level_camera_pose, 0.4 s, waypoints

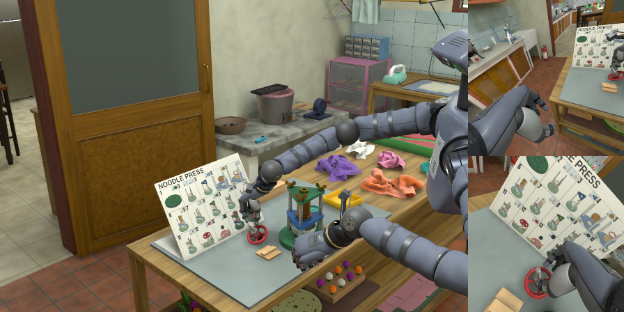R 33 872 1559, 9 99 -8, -75 12 65, 14, tips 16 26 125, 15 68 126, 7 43 74, -9 40 66, -21 39 60. L 168 743 1106, 4 91 42, 100 0 -9, 15, tips 15 -26 124, 15 -68 125, 7 -43 74, -10 -40 66, -22 -39 59. Base. Camera 978, -1 37 93, 100 3 0
R508718640509599492425512565014t500500500i500500500m500500500r500500500l500500500 L542686526504591542600500491015t500500500i500500500m500500500r500500500l500500500 B500500500

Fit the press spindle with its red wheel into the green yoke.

R508724640509599492424512564014t500501500i500499499
